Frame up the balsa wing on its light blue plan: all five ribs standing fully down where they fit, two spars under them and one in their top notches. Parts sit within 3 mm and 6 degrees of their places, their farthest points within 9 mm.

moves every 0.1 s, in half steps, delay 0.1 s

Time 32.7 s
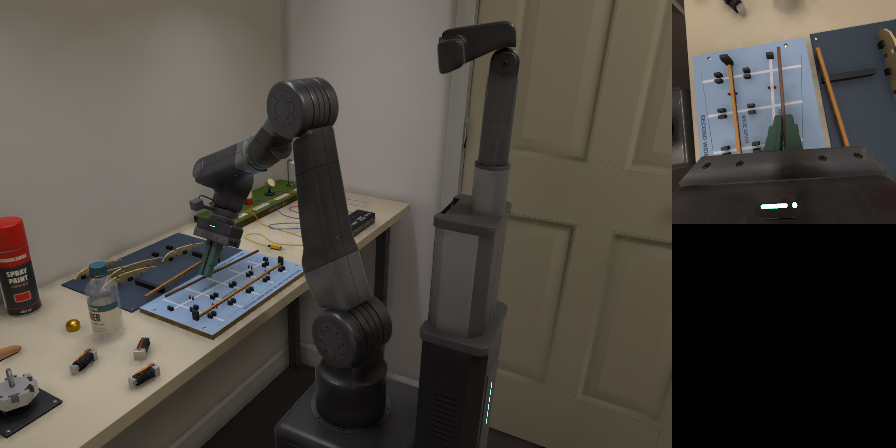C523 R425650527473587460417500556004e486544490

R507506496
R502502499
hold
hold
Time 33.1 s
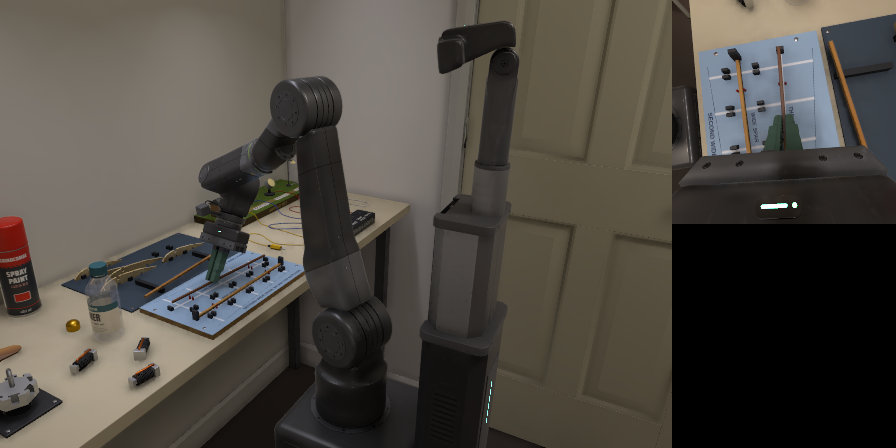C523 R428652525473587460417500556004e488544489

R499500498
R500504500
R500508500500502500500
R502508499
R501508498
R499508498
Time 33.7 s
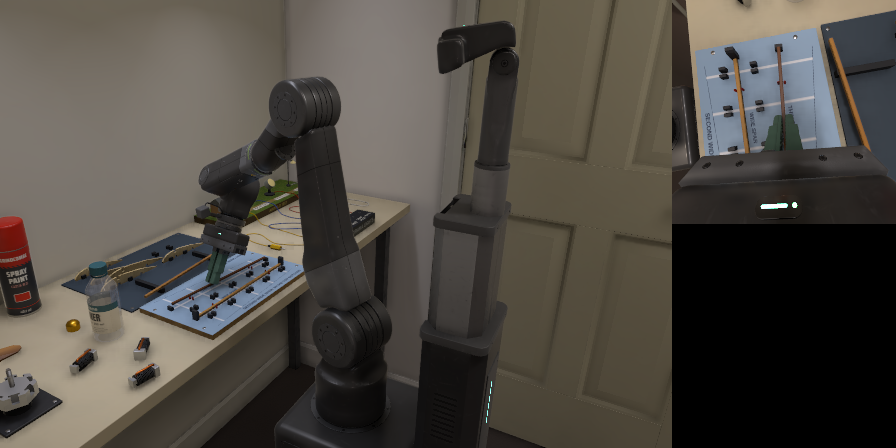C523 R428654526473587460418500557004e487544490

R499508498
R501510498
hold
R502502499
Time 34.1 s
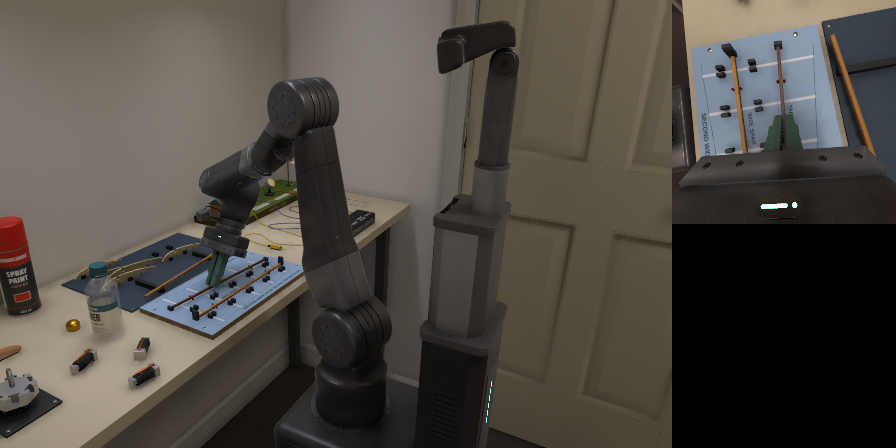C523 R427656526473587460418500557004e486544491

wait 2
R501500498
hold
R501500498502500499510
R501500498502500499509
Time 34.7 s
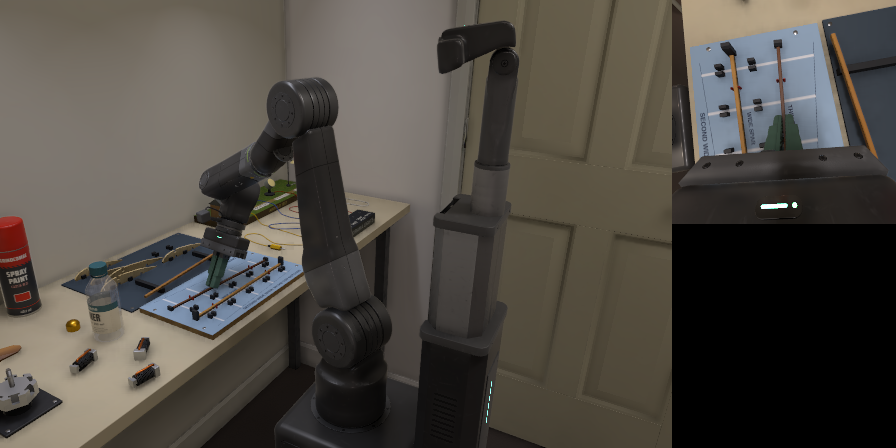C523 R427656526473587460418500557004e486544491

R501498498
hold
hold
hold
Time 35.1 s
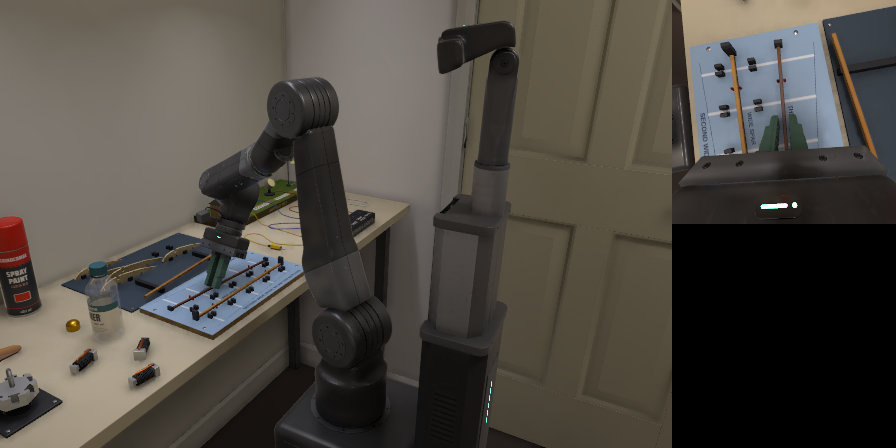C523 R428656525473588460417500556013e486544491

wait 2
R500486500
R498474501
R484462502507498496500
R462458506514498490500
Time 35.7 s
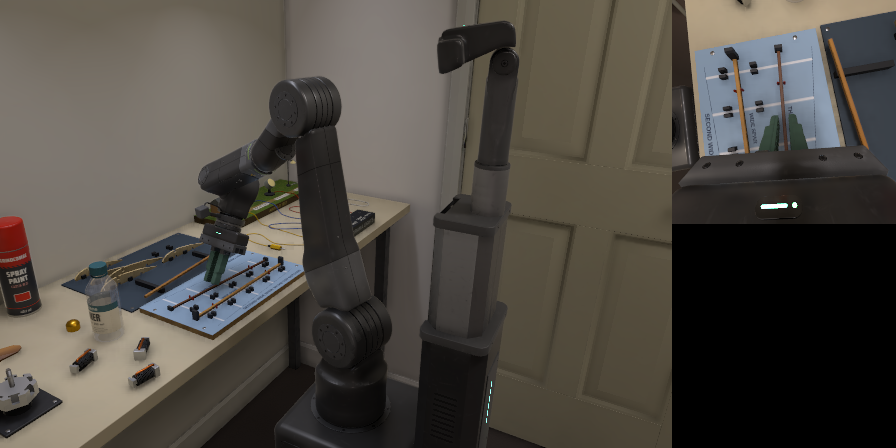C523 R427652526473588461417500556013e487544489

R435468511526496481500
R409484518537494474500
R394496522542494472500
R390500523544494472500
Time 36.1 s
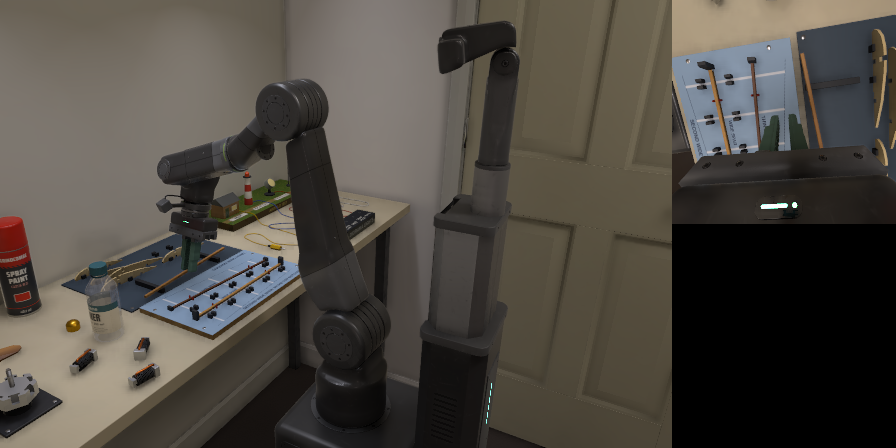C523 R411646529489598481415501553013e481545486

R388502523546494471500
R388502523546496471500
R396506523543496474500
R408512520538496478500
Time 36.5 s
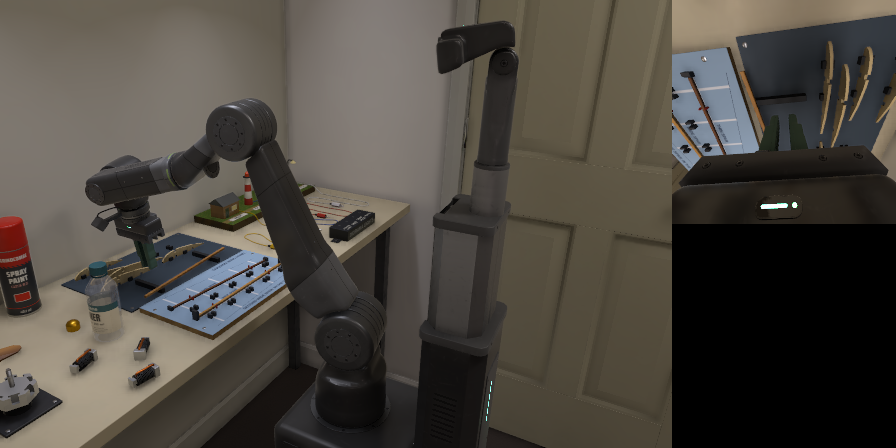C523 R386647534511598514414503551013e459554486

R430512516531496484500
R449510511524496488500
R473506507514498492500
R489504505
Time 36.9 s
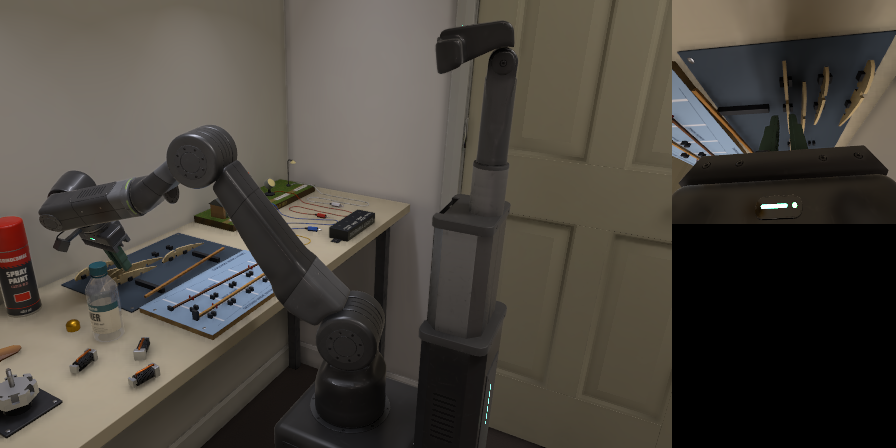C523 R372649537522591534413503549013e441566484

R499500502
hold
hold
R505506503
R506514507
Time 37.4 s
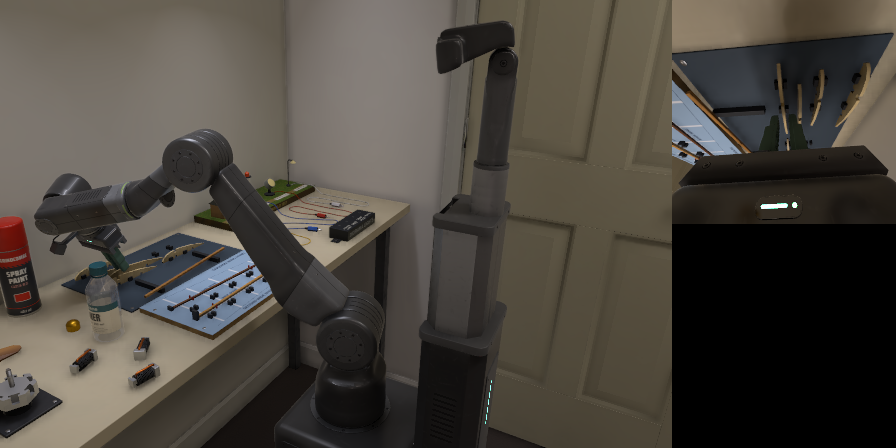C523 R371650537523591535413503549013e439567484

R506520509
R508522508
R508518506
R505512505
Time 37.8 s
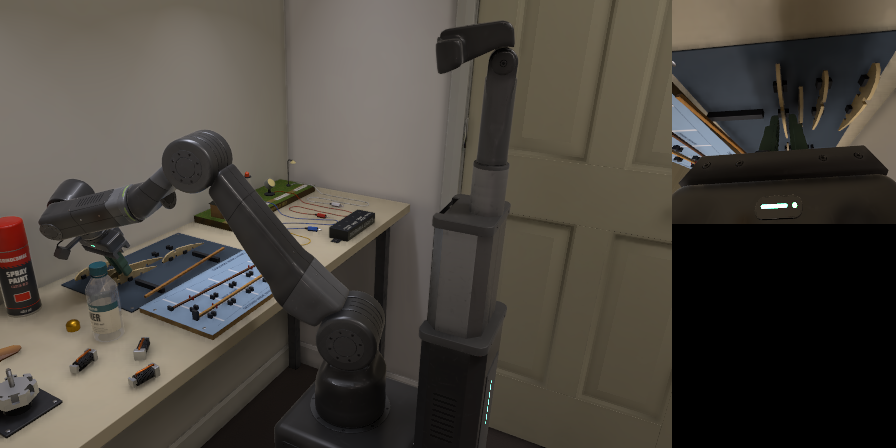C523 R372654539523591535413503549013e438568485

hold
hold
R502500499500500500496
hold
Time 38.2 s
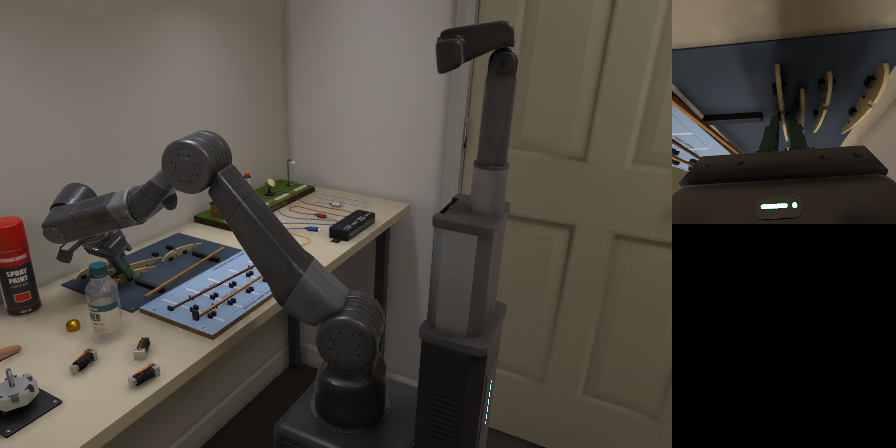C523 R372656539523591535413503549013e438569485

R502500501500500500496
hold
R502498499500500500497
hold
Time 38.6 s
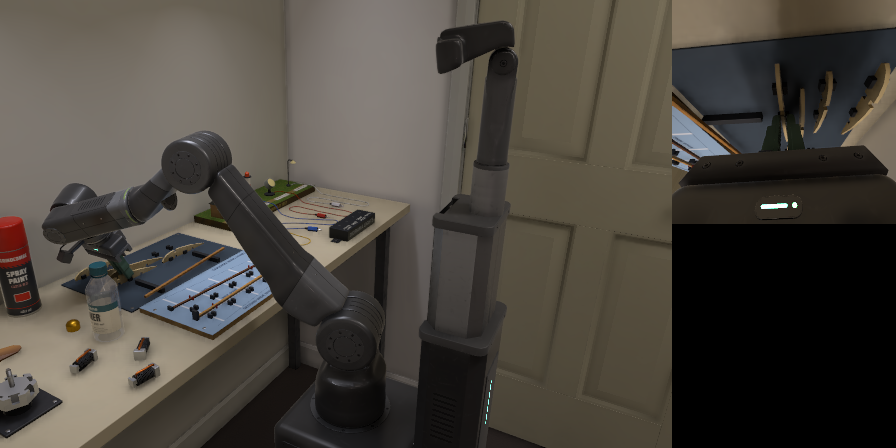C523 R372656540523591535413503549009e438569485

hold
hold
hold
R502498501501500502497
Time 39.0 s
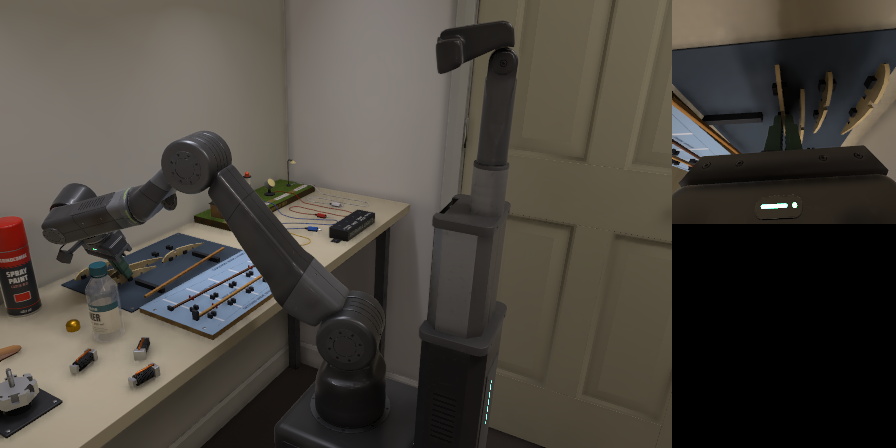C523 R372656539523591535413503549004e438569485

hold
R502500499500500500500
R502500499500500500504
hold
hold
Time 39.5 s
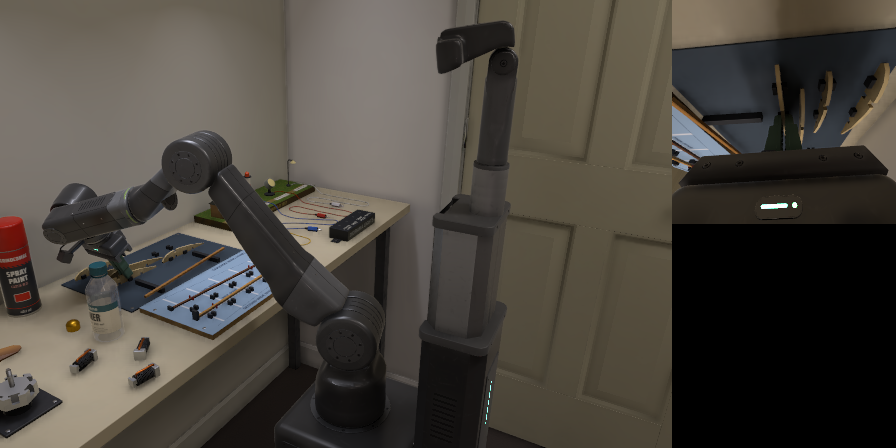C523 R372656539523591536413503549004e438568485

hold
hold
hold
R502484499500500500492
R504468499500498500500
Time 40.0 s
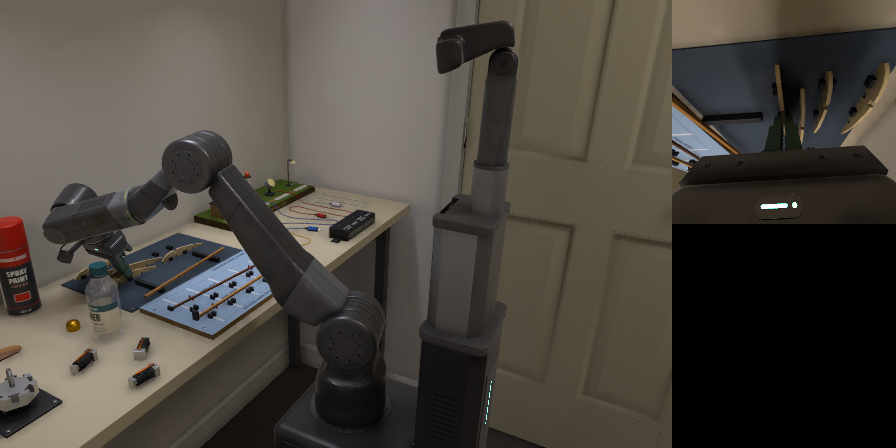C523 R372655540523591536413503549004e438568485

R518452497500488500500
R538446496500476500500
R564454493500460500500
R584472490500446500500
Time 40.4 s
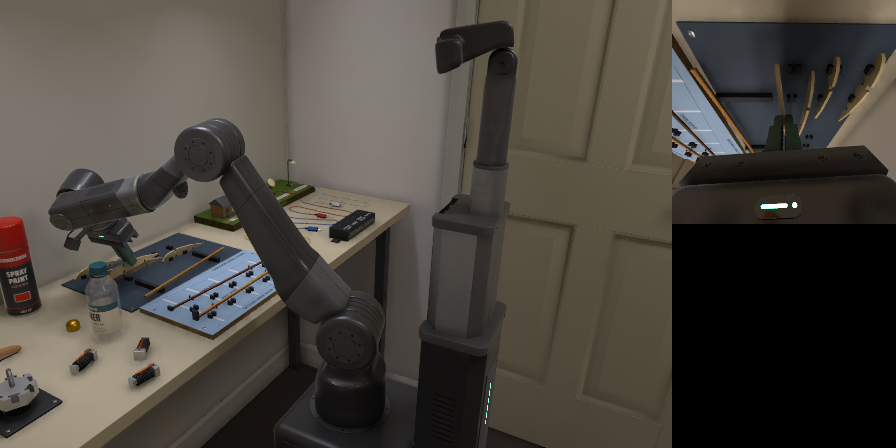C523 R378646539518591538407502537004e445562484

R595486483501436502500
R597494477501432502500
R595498469501432502500
R592500465500432500500
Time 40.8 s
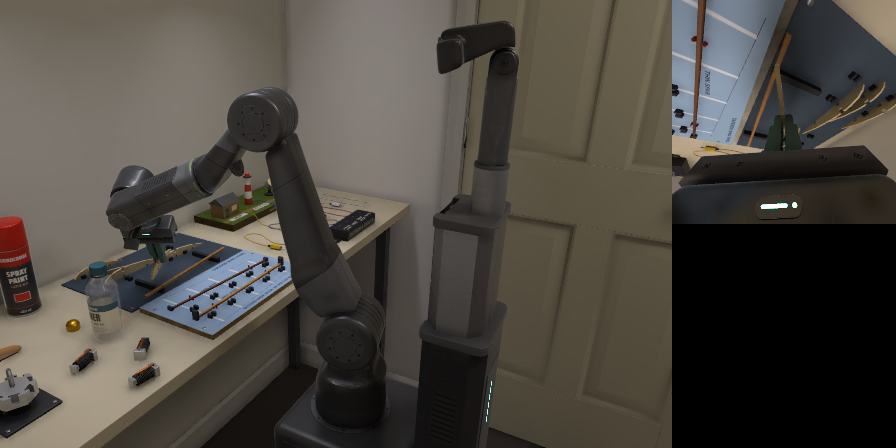C523 R400643534494590542401501483004e477545477

R591500460498432501500
R589500454498432501500
R586502450500432500500
R577506449500436500500
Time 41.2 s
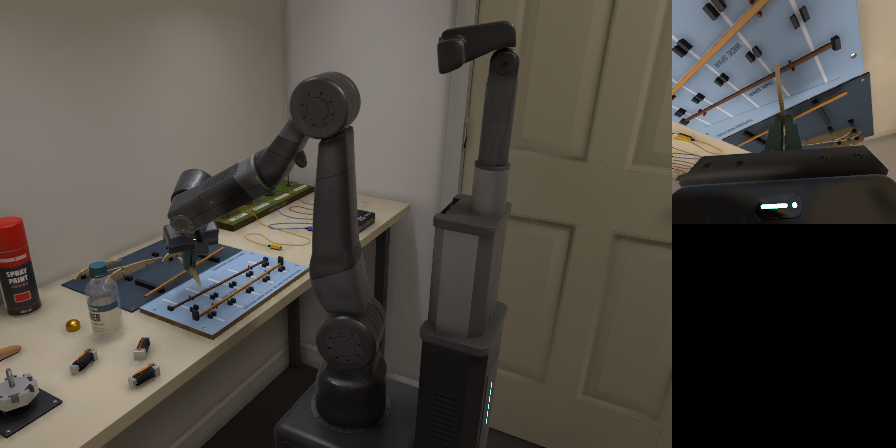C523 R419644524473590533423500436004e503540471

R564516452498446499500
R549524460498456499500
R532526473499470498500
R521524484500484500500
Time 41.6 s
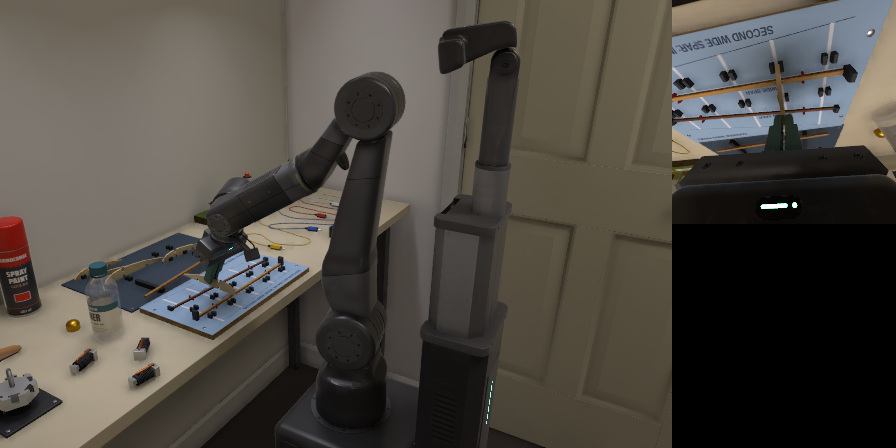C523 R431648516464591522448500414004e516540467

R509516494500492500500
R503508497
hold
R498500501
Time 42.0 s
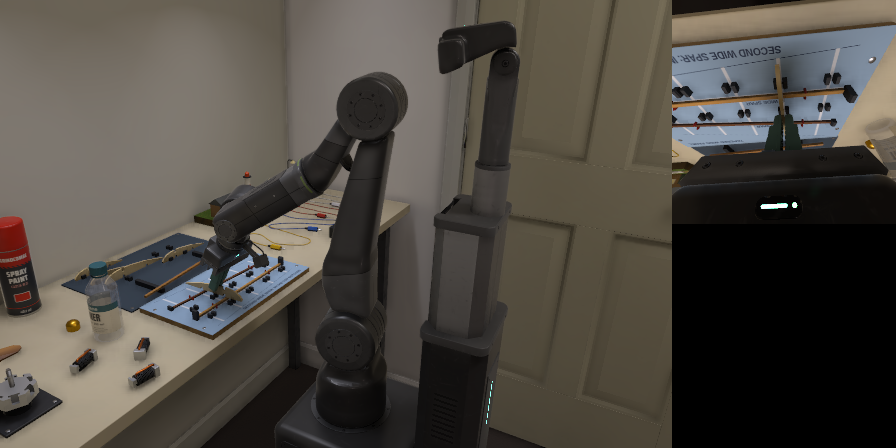C523 R432650515463591521451500413004e516540467

hold
hold
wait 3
R499500502
hold
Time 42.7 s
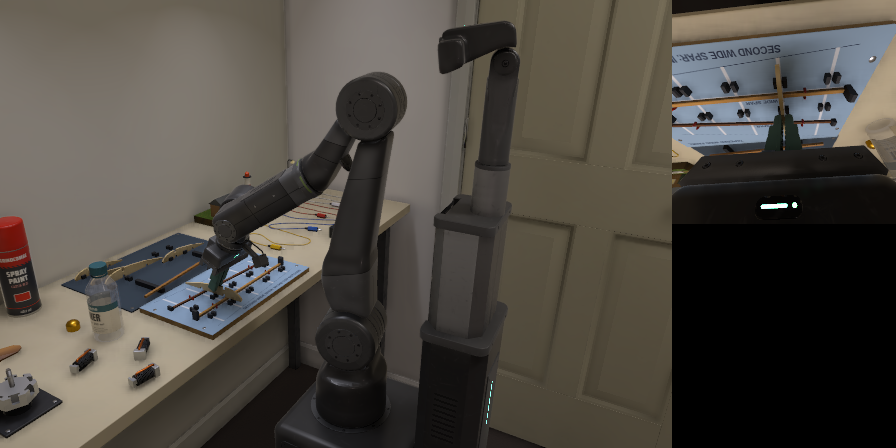C523 R432650515463591521451500413004e516540467

hold
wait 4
R499502498
hold
R500506500
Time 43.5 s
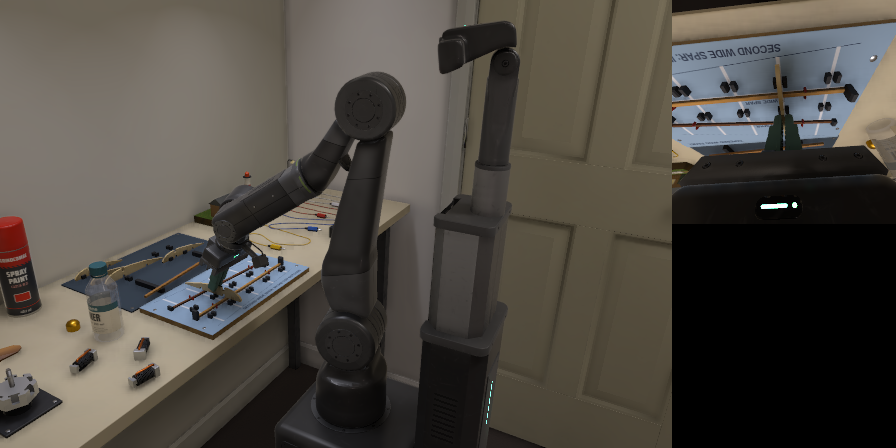C523 R432651515463591521451500413004e515540467

R500508500
R500510500
R500510500
R500512500
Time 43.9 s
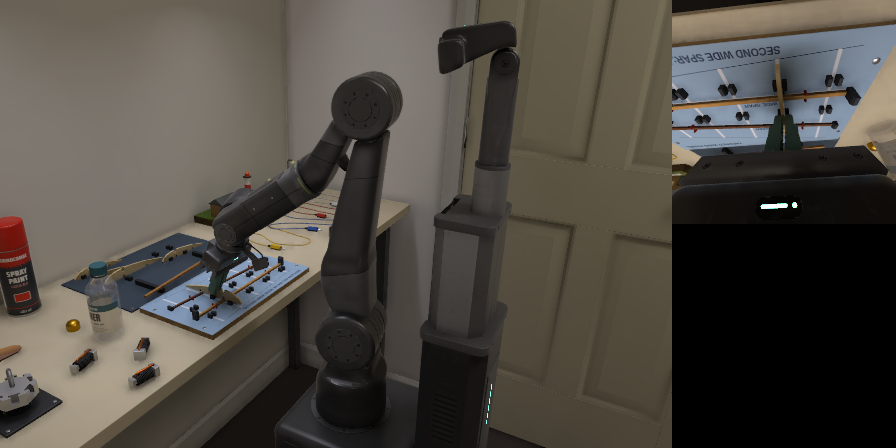C523 R432652515463591521451500413004e514539467

R502512499
R500508500
hold
hold
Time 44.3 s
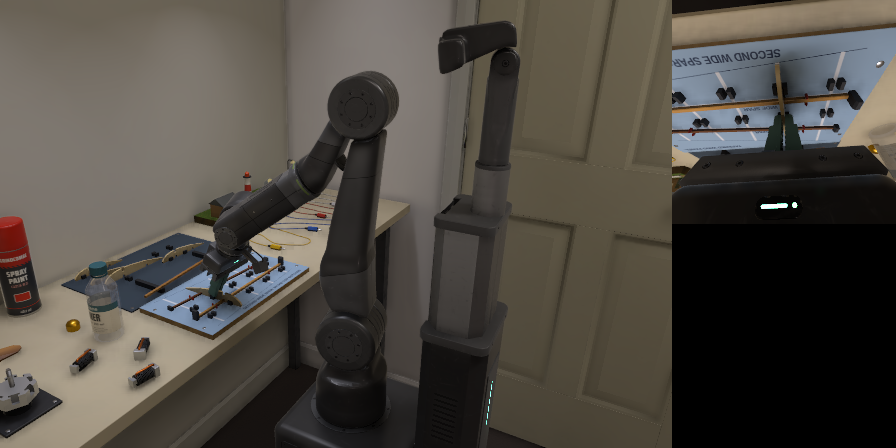C523 R432654515463591521451500413004e513539468

R500502500500500500510
hold
R500500500
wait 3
R500500500
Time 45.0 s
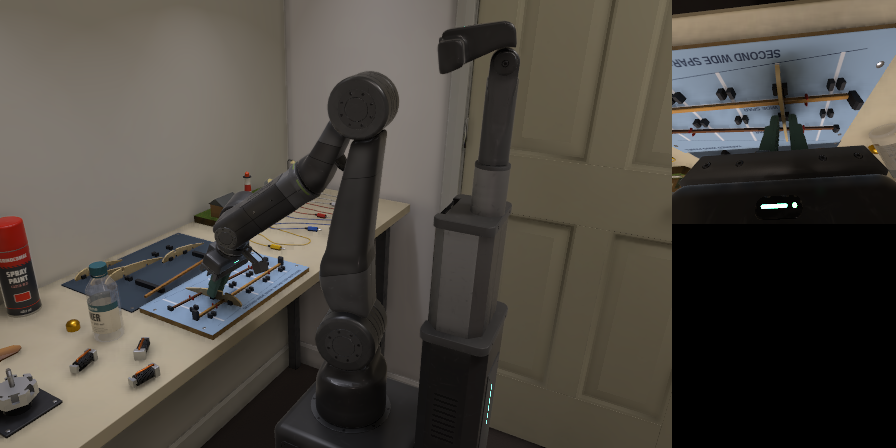C523 R432654515463591521451500413014e513539468

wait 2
R500490500
R498478501500502500500
R486470510500510500500
R470466520500522500500
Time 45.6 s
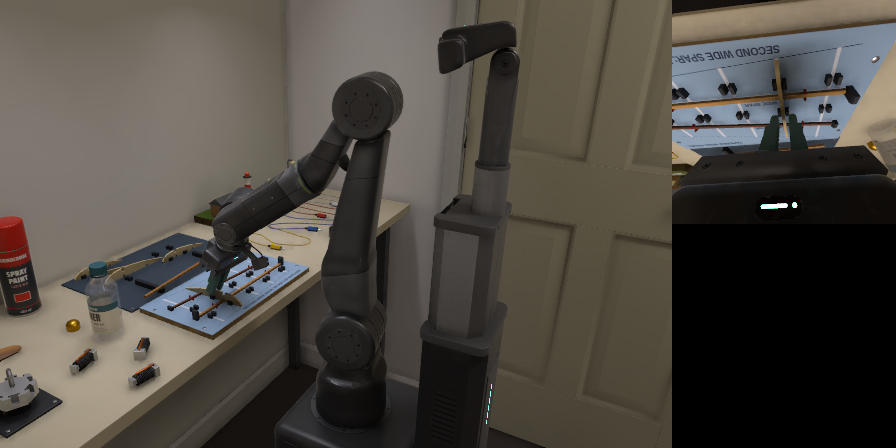C523 R431651515463591521450500413014e514540467

R448474532501538502500
R431484543502550501500
R418492550502558501500
R414498551503562503500
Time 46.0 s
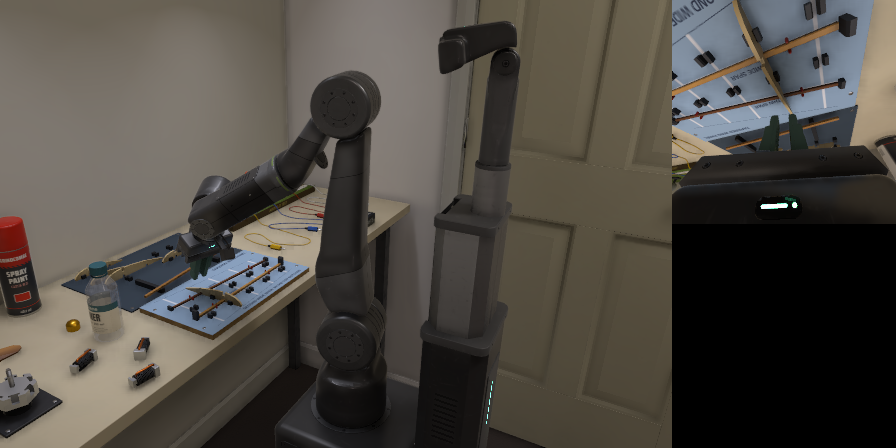C523 R419646523471590532426501433014e505539470

R414500551505562503500
R416500549505562503500
R415498547505564503500
R417498545504564501500
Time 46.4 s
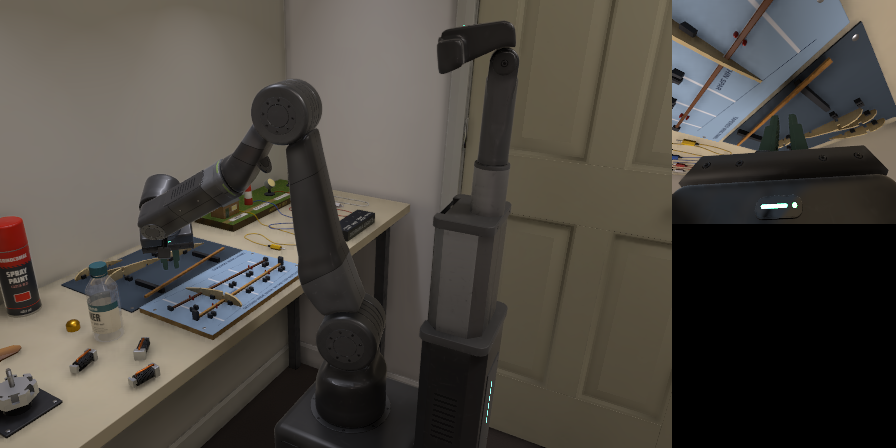C523 R400646534489589545403501474014e481544476

R416500543504562501500
R418504540504562501500
R421508537504558501500
R430512531504550501500
